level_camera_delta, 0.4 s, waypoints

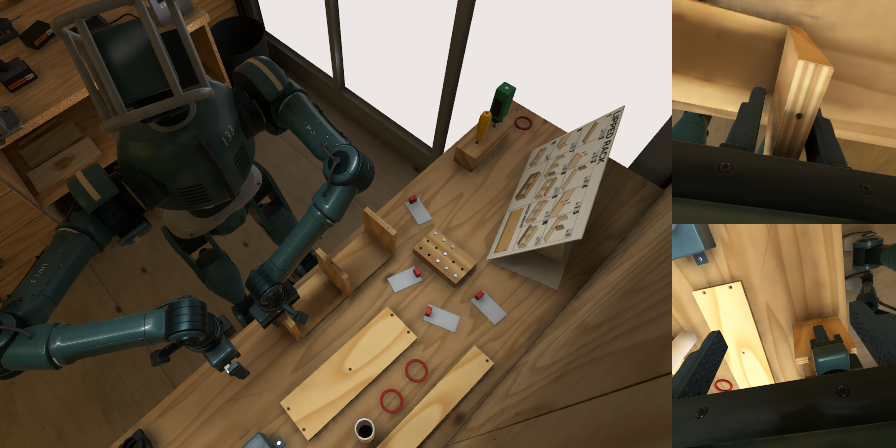R -294 887 208, 1 100 0, -67 1 74, 110. L -220 1068 334, 0 100 -1, -73 -1 -68, 34. Base. Camera 1147, -7 87 49, 100 8 0

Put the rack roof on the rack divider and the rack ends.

R504504500 L503413504500500500500 B500500500
